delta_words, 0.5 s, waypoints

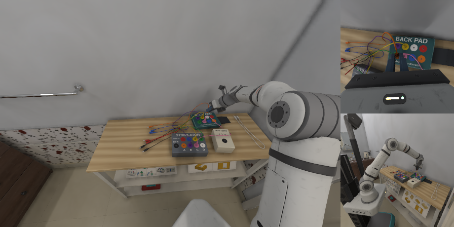R 260 505 571, -36 84 40, 91 22 36, 10. Base. Head 46 43. Camera 663, 0 68 73, 100 0 0

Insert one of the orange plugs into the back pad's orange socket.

R right 75 down 56 away 11 tipaway 17 ccw 13 tipright 4 close 10
